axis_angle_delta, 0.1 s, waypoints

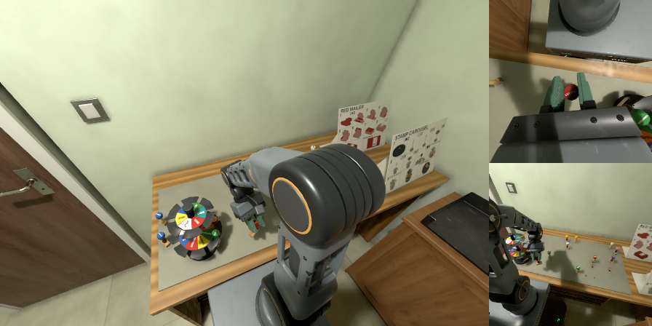R 265 -4 152, -56 -17 -81, -29 96 0, 24. Base. Camera 18 136 674, 70 -27 -66, -37 -93 0

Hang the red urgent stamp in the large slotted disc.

position: -1.4 0.5 1.3; rotation: 0.02 -0.04 1.00 17.0; gripper: 0.0
base: 0.0 0.0 0.0
